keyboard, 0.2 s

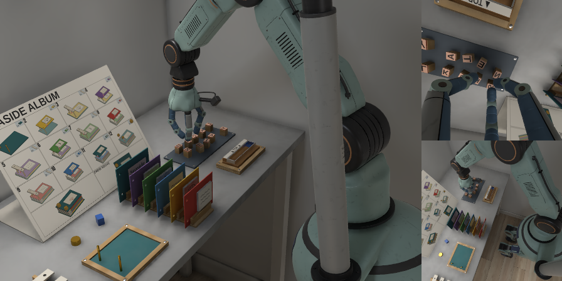R -85 707 1280, 1 100 0, -72 1 -69, 24, tips 0 -36 146, 10 6 147, -10 6 147. Base. Camera 779, -1 49 87, 100 2 0

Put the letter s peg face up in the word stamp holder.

> a22 f14 q9
